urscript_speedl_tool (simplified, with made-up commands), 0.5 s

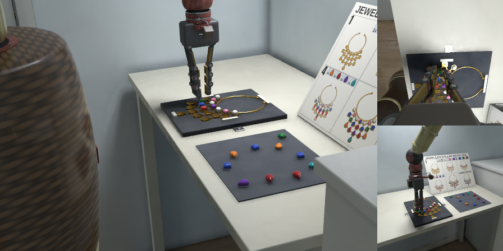R 12 411 1208, 0 100 0, 95 0 30, 18. Camera 1246, -2 39 92, 100 6 0

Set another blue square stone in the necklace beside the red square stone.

speedl(in_tool([-0.207, 0.047, -0.024, 0.00, 0.01, -0.30]), a=5)
rq_move(213)
